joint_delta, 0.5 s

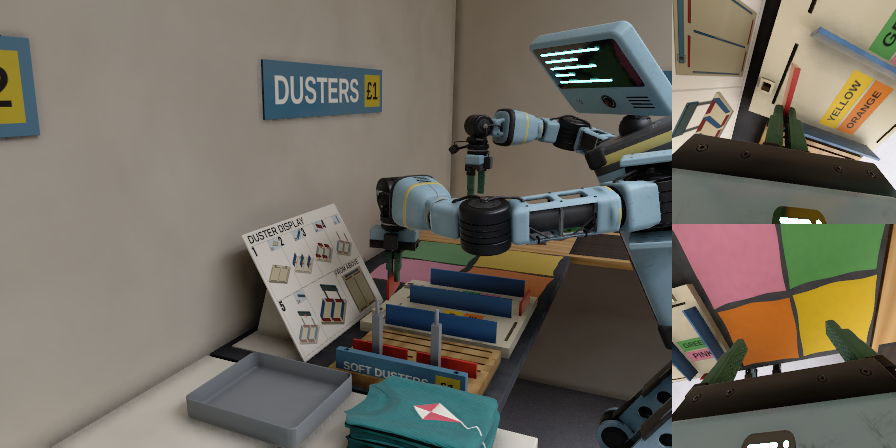R joints 135 47 -100 89 -76 94 -139, 545 -291 252, 0 1 -100, 0 -100 -1, 110. L joints 105 38 -77 78 81 -95 -41, 596 260 125, 1 -1 -100, -99 -17 0, 5. Torso joints 419. Base. Camera 79 1514 551, 46 -86 -21, -88 -47 -1

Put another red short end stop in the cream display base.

R500500500501500500500500 L470460489467476534417495 B500500500
